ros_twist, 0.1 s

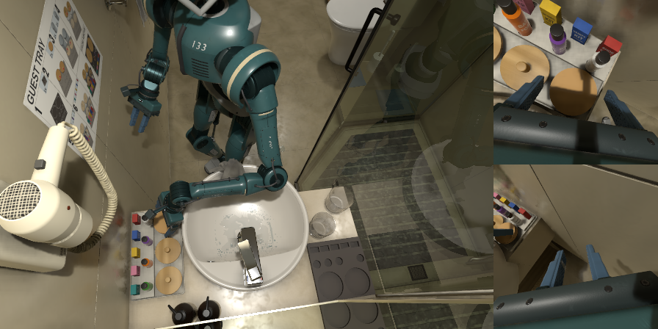R 369 -41 982, 66 14 -74, 20 -98 0, 35. L 491 269 865, 44 -14 -89, -29 -96 1, 102. Base. Camera 458 641 1912, -29 -30 -91, -76 64 3

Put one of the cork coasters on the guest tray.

right_twist: {linear: {x: 0.000, y: 0.000, z: 0.000}, angular: {x: 0.00, y: 0.00, z: 0.00}}
right_gripper: {position: 0.035}
left_twist: {linear: {x: -0.003, y: 0.002, z: -0.078}, angular: {x: 0.00, y: 0.00, z: 0.00}}
left_gripper: {position: 0.102}
cmd_vel: {linear: {x: 0.000, y: 0.000}, angular: {z: 0.00}}
